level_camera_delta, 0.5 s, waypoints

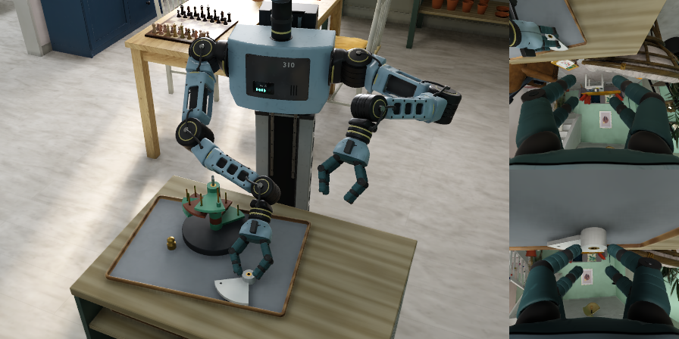R -26 1040 973, -22 56 -80, 96 -1 -28, 34, tips 19 -24 131, 19 26 131, -19 25 131, -19 -25 131. L 191 813 1012, -37 71 -60, 85 0 -52, 49, tips 18 32 131, 19 -32 131, -19 -32 131, -19 32 131. Base. Camera 1889, -1 59 81, 100 1 0

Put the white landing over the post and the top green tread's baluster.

R500506500500500500477t500534483i500452471m500453472r500548471 L500500500500500500499t501500500i500500500m500500500r500500500
